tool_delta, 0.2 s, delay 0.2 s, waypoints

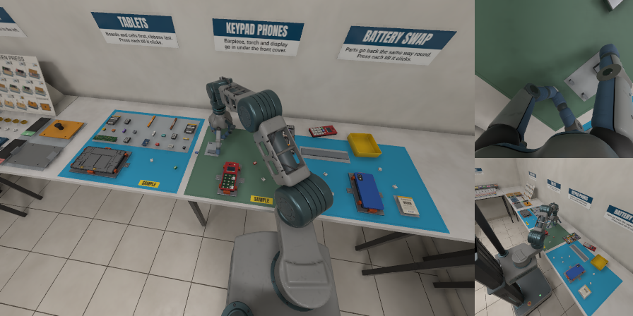R -78 668 629, 0 100 0, -99 0 12, 0, tips 0 -7 157, 109 0 150, 0 8 158, -110 0 150. Base. Camera 692, 0 81 59, 100 0 0

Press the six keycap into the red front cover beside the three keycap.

R502499485t500520487i493500504m500470478r506500503 B500500500
